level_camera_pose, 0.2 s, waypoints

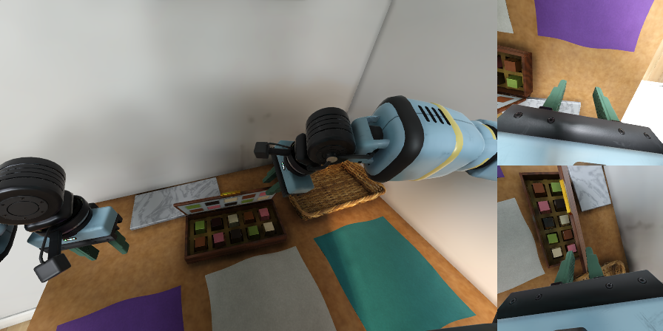R 53 351 302, -37 89 27, -19 -36 91, 22. L -305 403 162, -1 100 1, -98 0 -22, 51. Base. Head -6 43. Camera 526, 0 68 73, 100 0 0
R513588326463589527481464591022 L424601290499600501402500478051 B500500500 E500500

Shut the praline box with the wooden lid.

R506588324474592530480465592022 E499500
